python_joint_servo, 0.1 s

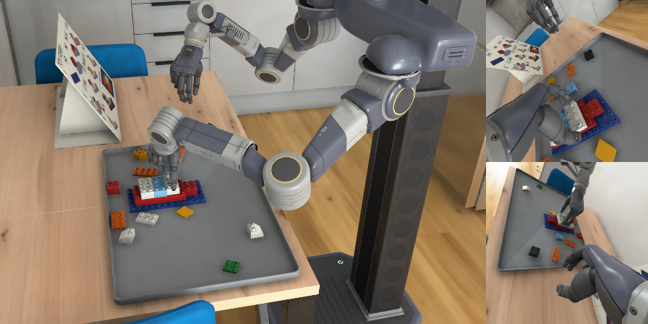R joints 70 49 -51 104 77 -101 -39, 420 -289 142, 0 0 -100, 57 82 0, 36, tips 15 21 124, 23 73 126, 6 72 126, -10 40 66, -21 39 60. L joints 22 69 -76 69 93 -69 -51, 525 3 68, 0 0 -100, -1 100 0, 71, tips 16 -3 124, 24 -90 126, 7 -89 125, -10 -41 58, -22 -41 53. Torso joints 499. Base. Camera 663 1242 907, -21 -81 -54, -97 24 2
right.servo_j([1.227, 0.862, -0.896, 1.818, 1.350, -1.768, -0.674])
right.gripper.move(0.036)
right.move_thumb(0.015, 0.021, 0.124)
right.move_index(0.023, 0.073, 0.126)
right.move_middle(0.006, 0.072, 0.126)
right.move_ring(-0.010, 0.040, 0.066)
right.move_little(-0.021, 0.039, 0.060)
left.servo_j([0.387, 1.201, -1.330, 1.196, 1.625, -1.210, -0.893])
left.gripper.move(0.071)
left.move_thumb(0.016, -0.003, 0.124)
left.move_index(0.024, -0.090, 0.126)
left.move_middle(0.007, -0.089, 0.125)
left.move_ring(-0.010, -0.041, 0.058)
left.move_little(-0.022, -0.041, 0.053)
torso.move(0.499)
base.move(0.000, 0.000, 0.000)

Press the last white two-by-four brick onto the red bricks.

right.move_ring(-0.010, 0.040, 0.065)
left.servo_j([0.386, 1.207, -1.323, 1.196, 1.628, -1.219, -0.889])
left.gripper.move(0.072)
left.move_middle(0.007, -0.090, 0.125)
left.move_ring(-0.010, -0.040, 0.063)
left.move_little(-0.021, -0.039, 0.058)
